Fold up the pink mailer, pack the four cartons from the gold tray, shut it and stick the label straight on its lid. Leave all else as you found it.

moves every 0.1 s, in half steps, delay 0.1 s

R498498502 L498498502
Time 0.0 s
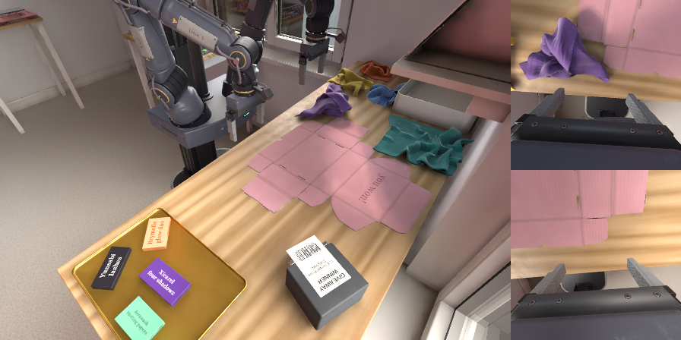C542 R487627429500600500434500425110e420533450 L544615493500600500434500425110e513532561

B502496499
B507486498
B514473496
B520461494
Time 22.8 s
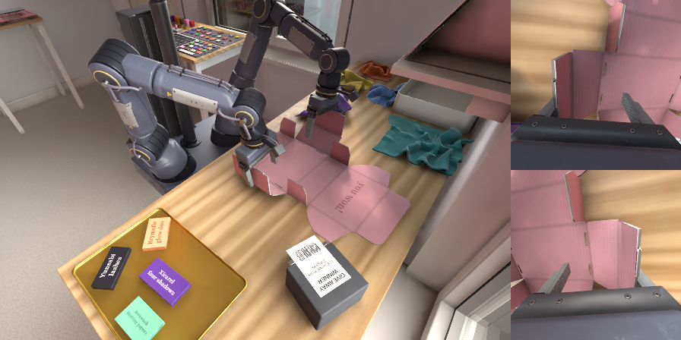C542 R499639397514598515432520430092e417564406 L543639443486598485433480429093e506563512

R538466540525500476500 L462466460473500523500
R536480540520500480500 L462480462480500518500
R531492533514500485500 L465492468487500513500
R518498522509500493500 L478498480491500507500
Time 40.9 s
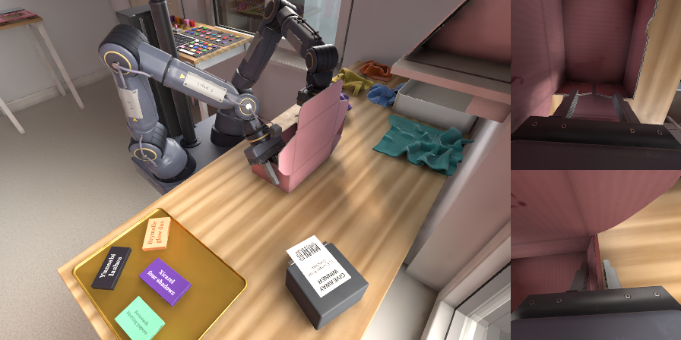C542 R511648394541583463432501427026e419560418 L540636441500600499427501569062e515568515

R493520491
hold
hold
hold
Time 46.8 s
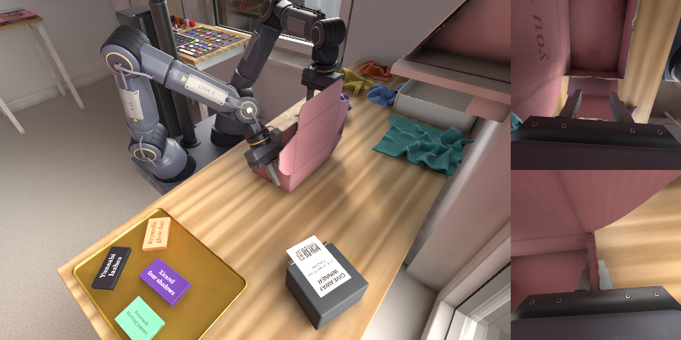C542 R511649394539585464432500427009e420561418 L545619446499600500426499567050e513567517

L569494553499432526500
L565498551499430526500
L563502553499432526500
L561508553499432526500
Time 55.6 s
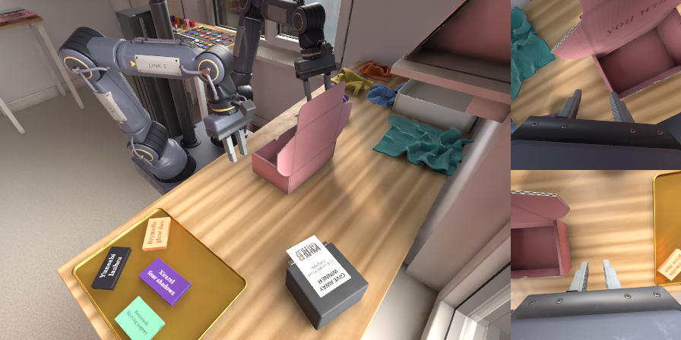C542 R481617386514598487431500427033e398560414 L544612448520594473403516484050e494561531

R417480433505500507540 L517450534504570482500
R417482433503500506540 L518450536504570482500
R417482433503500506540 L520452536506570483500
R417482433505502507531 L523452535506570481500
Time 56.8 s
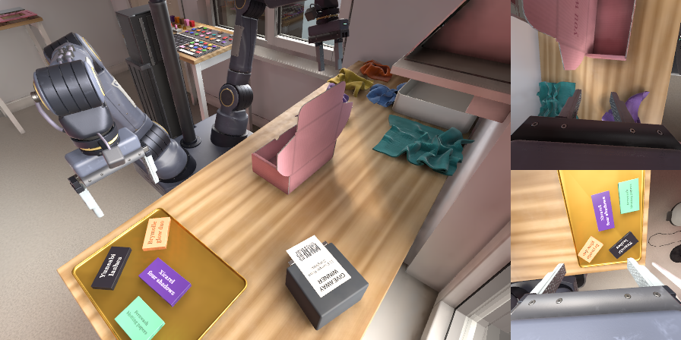C542 R429605343501600499431501427110e391562411 L551594461513592464432534565050e490561534

R479494486
hold
hold
hold
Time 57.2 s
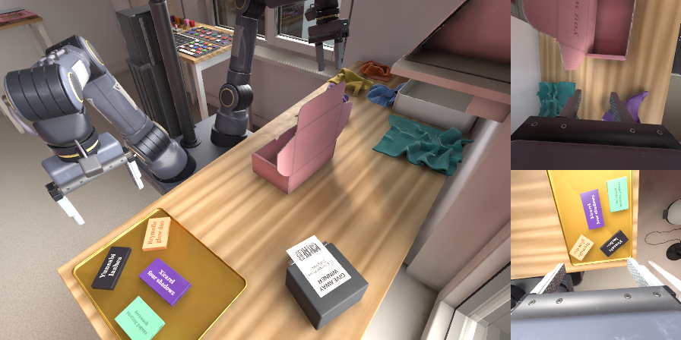C542 R424604339500600500431500427110e393562409 L551594461513592464432534565050e490561534

hold
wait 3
R513530487495496493460
R529560471491494487460 L500498504
R536574464489492487460
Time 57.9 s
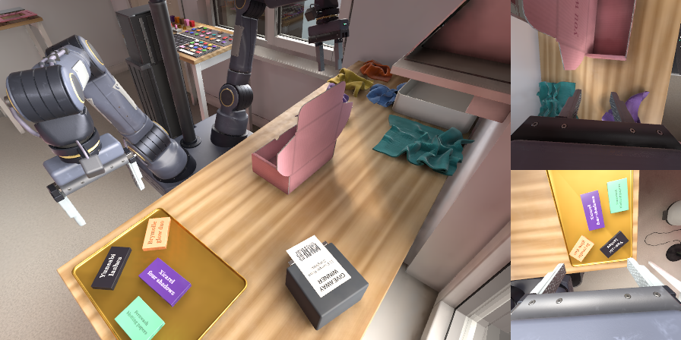C542 R426609337503600498433500426110e393562409 L551594461513592464432534565050e490561534

R536572464487490487500 L500500502
R538574464488490485460
R538572464488490485500
R536572464487492487500
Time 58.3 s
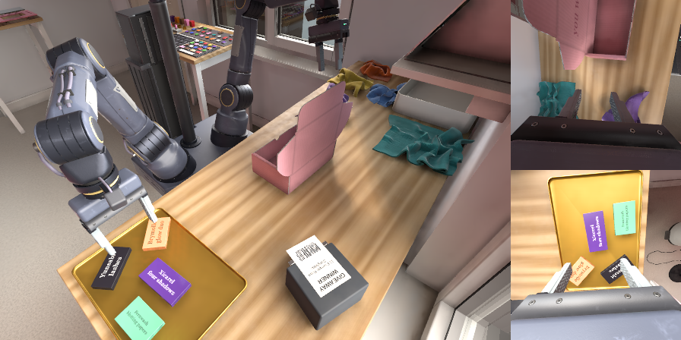C542 R434625329513599491438501422072e395563406 L552594461513592464432534565050e490561534

R534566467489492487500
R522542480493494491500
R507514493
hold
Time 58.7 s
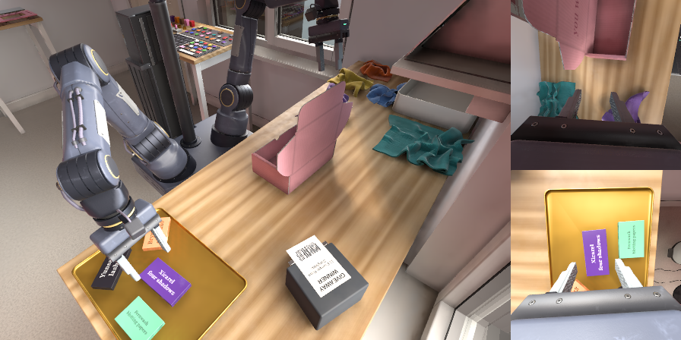C542 R440636324521597486441501419068e397564403 L552594461513592464432534565050e489561534

R498498502
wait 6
R498498502
hold
hold
hold
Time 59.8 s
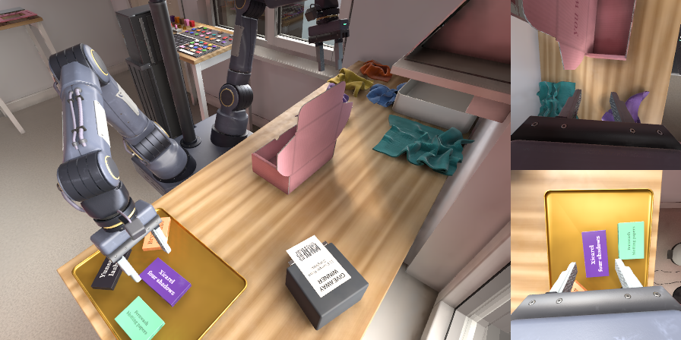C542 R440636324521597485442500419068e397564403 L552594461513592464432534565050e489561534

R504524498
R509550495
R511564493
R511558493
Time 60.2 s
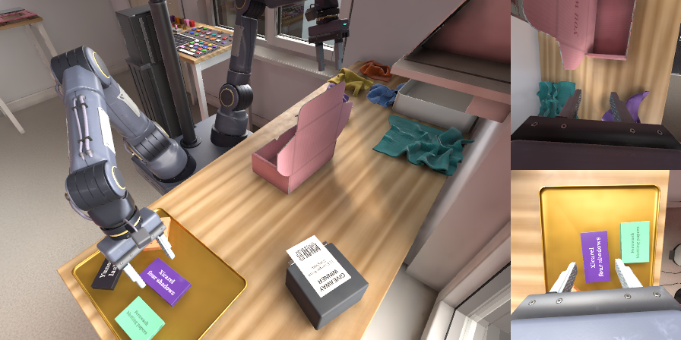C542 R441645322521597486442500419068e399566400 L552594461513592464432534565050e490561534

R509540495
R506526499
R502510498
R500502500
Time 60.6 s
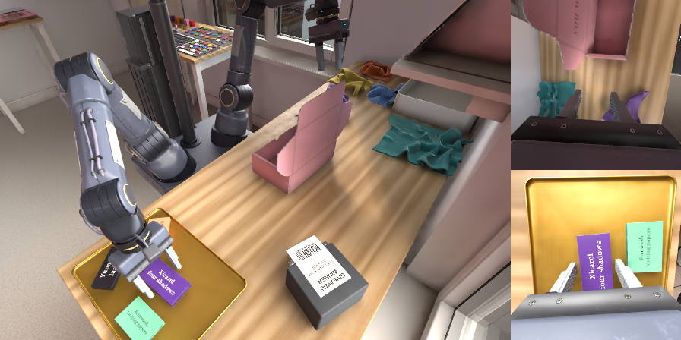C542 R443651322521597485442500419068e401567397 L552594461513592464432534565050e489561534

hold
R498498502498500500497
hold
hold
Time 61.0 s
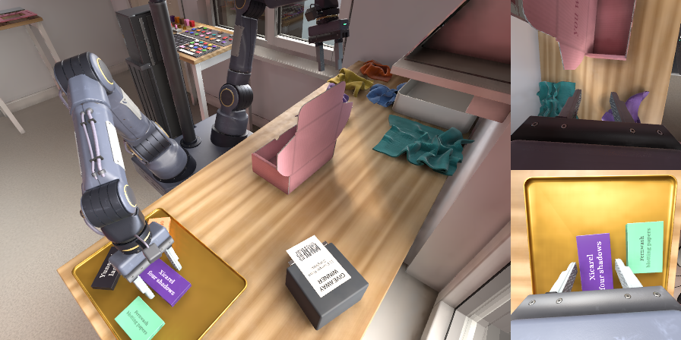C542 R443651321521597485442500419068e401567398 L552594461513592464432534565050e489561534

hold
R500498502500500500497
hold
R500498502500500498497
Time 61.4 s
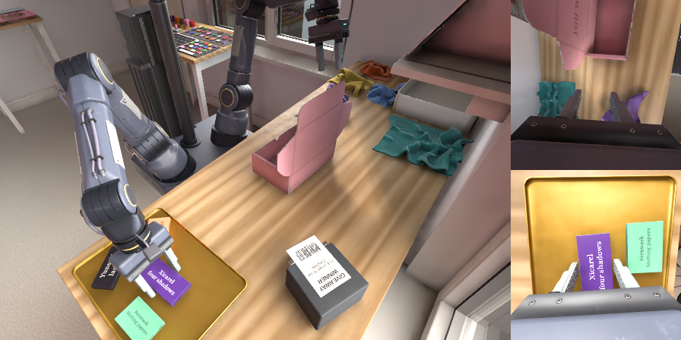C542 R443651322521597485442500419062e401567398 L552594461513592464432534565050e489561534

hold
R498500500500500500497
hold
R500500502500500500497
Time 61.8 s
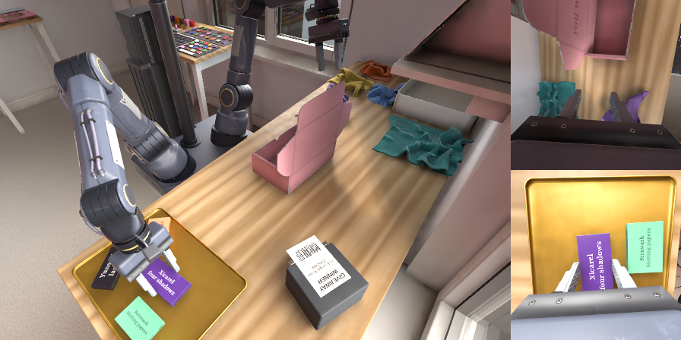C542 R443651321521596485442500419056e401567398 L552594461513592464432534565050e489561534

hold
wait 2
R500486500
R500466502
R500432504
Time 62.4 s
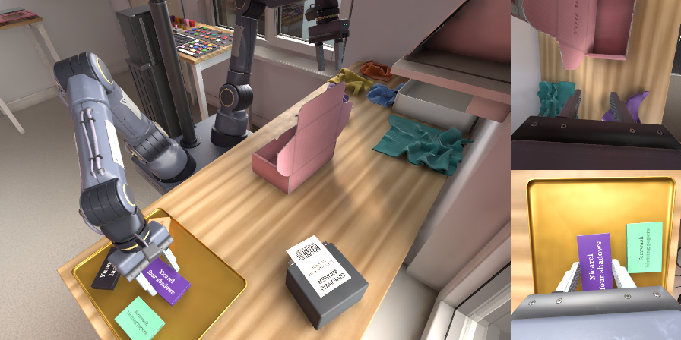C542 R443650321521597485442500419055e401567398 L552594461513592464432534565050e489561534

R505404511
R521408534500502500500
R536428562
R549458586500504500500
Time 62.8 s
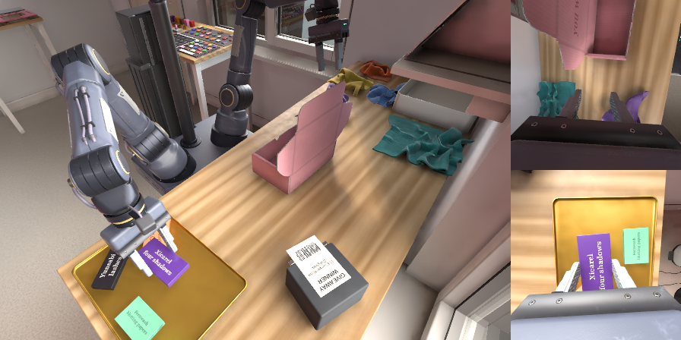C542 R446633326521597485441500419055e398564403 L551594461513592464432534565050e489561534

R555482594500504500500
R556492596500504500500
R558494599500506500500
R558494601
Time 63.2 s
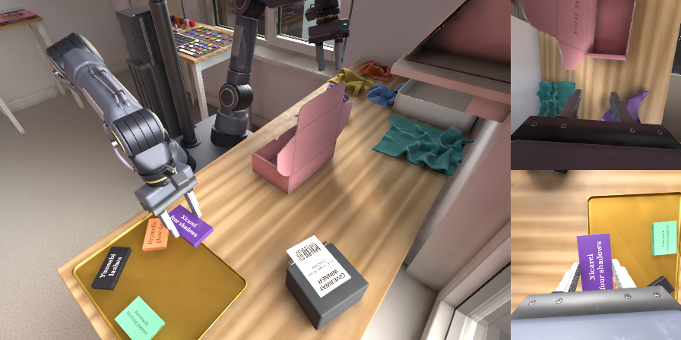C542 R459629348520596483438500422055e391561412 L552594461513593464432534565050e490561534

R556494596502504500500
R556494596502506500500
R558494597
R563494593500504498500
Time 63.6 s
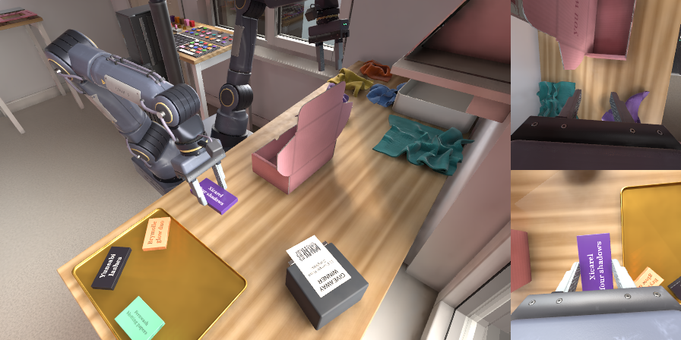C542 R471628368520597483435500424055e391561414 L552594461513593464432534565050e490561534

R569496592500506500500
R573498588502506500500
R576498582502504500500e558494506
R578496579500504498500
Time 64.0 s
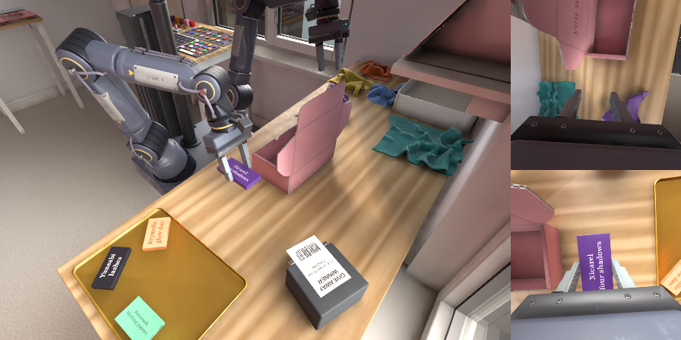C542 R487627387519597483432500426055e400560414 L552594461513593464432534565050e490561534

R580498581500504498500
R578498577500504498500
R580498577500504500500
R582498579
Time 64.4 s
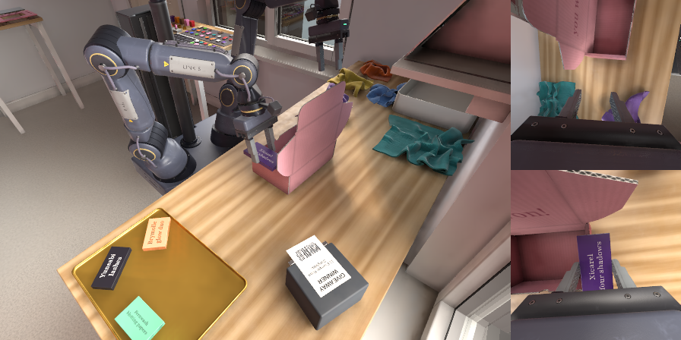C542 R504627403518597482430500429055e416560417 L552594461513592464432534565050e489561534

R580500579
R578498577
R580500577
R579512569
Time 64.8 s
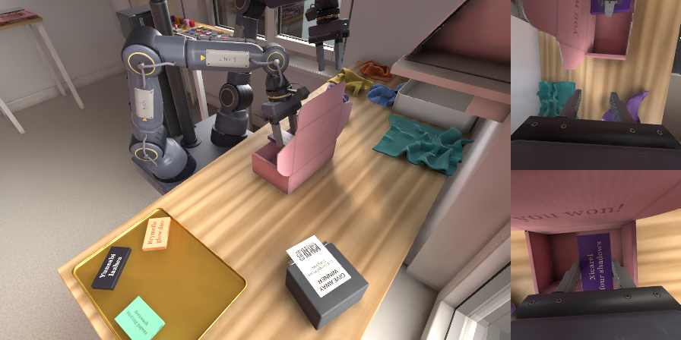C542 R522627420518597482430500429055e433563423 L552594461513592464432534565050e489561534

R569522553
R541516530
R513504509
hold
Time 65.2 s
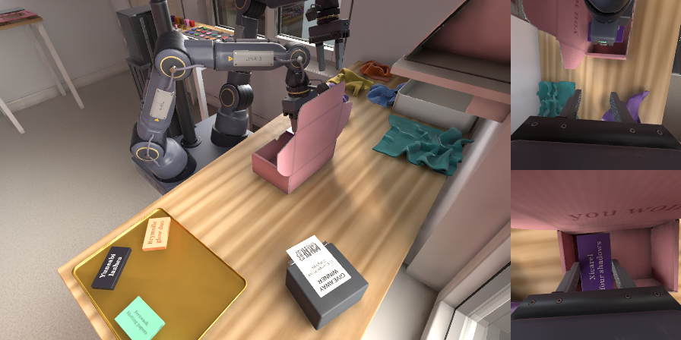C542 R532630427518597482430500429055e443568428 L552594461513592464432534565050e489561534

hold
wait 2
R496498498
R494498497
hold
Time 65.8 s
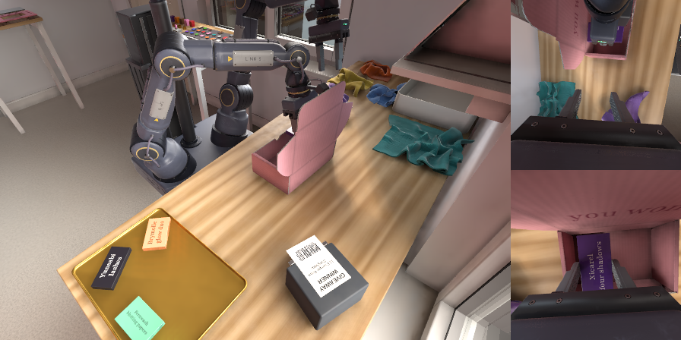C542 R531630427518597482430500429055e443567427 L552594461513592464432534565050e489561534

hold
hold
R502534496
R505570494500498498500
R503590494
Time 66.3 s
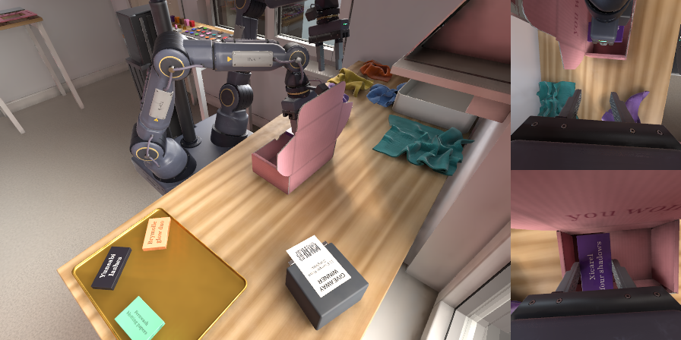C542 R532633426519597482430500429055e443568427 L552594461513592464432534565050e489561534

R498584498
R498560500
R498532500500500500511
R498510500
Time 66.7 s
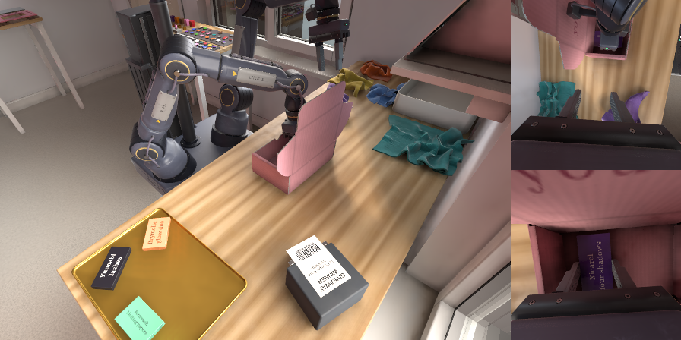C542 R532650426519596482430500428055e447570427 L552594461513592464432534565050e489561534

hold
hold
hold
hold
R496480502
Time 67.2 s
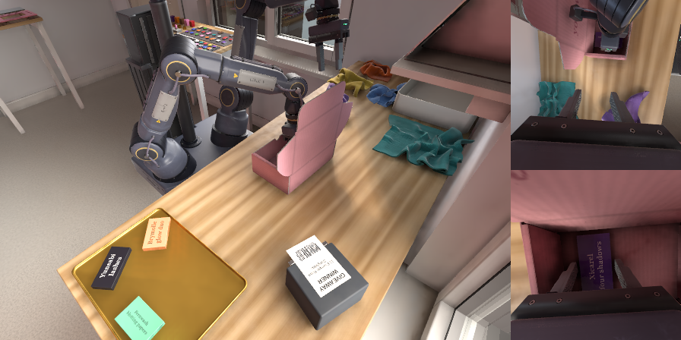C542 R532651426519596482430500428066e447570427 L552594461513592464432534565050e489561534

R496458504
R496440504
R496430504
R496428502
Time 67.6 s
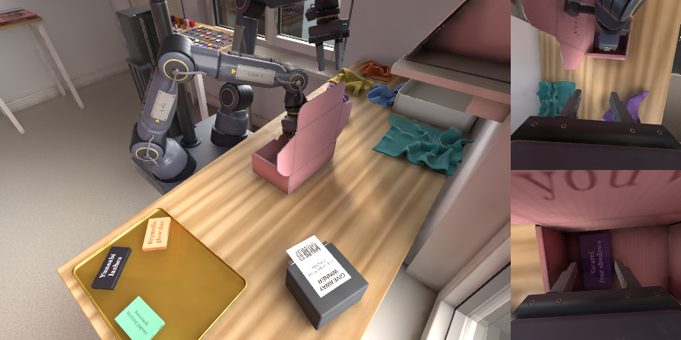C542 R532642426519596482430500428066e444568427 L552594461513592464432534565050e489561534

R490432497
R463454472
R434476443
R415488425
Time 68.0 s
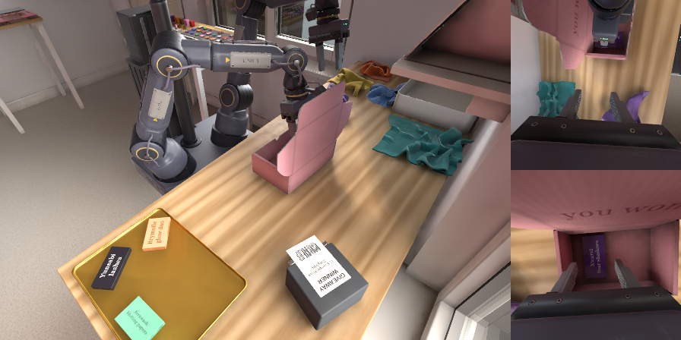C542 R529631425519596482431500428066e440566426 L552594461513592464432534565050e489561534

R415490427
R417490427500508500500
R417490427500514500503
R415490427500520502500
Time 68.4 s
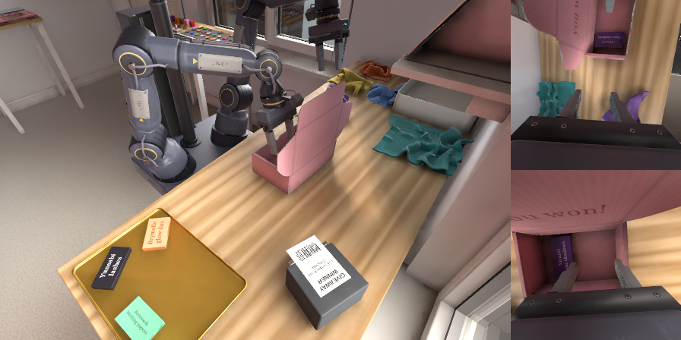C542 R510629407519596481428501431066e419560418 L552594461513592464432534565050e489561534

R415492427500522502500
R415494431500522500500
R411496432500522500503
R408498438500522500500
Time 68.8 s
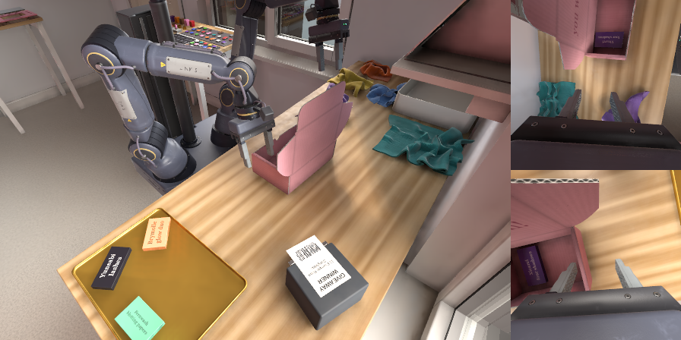C542 R494628394516596479419501441069e408559416 L552594461513592464432534565050e489561534

R406502442500522502500
R403504446500522502500
R403504446500522500500
R403504446500522500500
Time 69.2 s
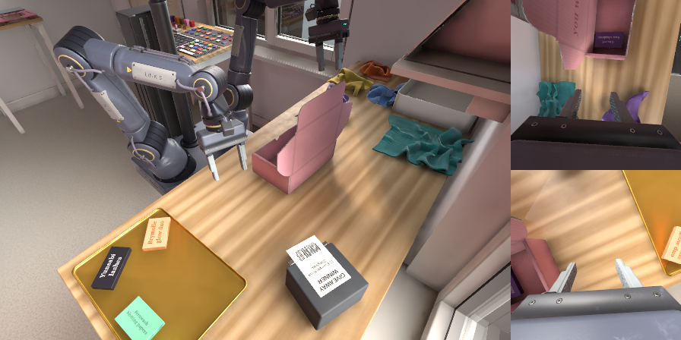C542 R472628380512597477410500456069e389560416 L552594461513592464432534565050e490561534

R403506448500522500500
R403506448500520502500
R403504448500522502500
R403504448500522500500
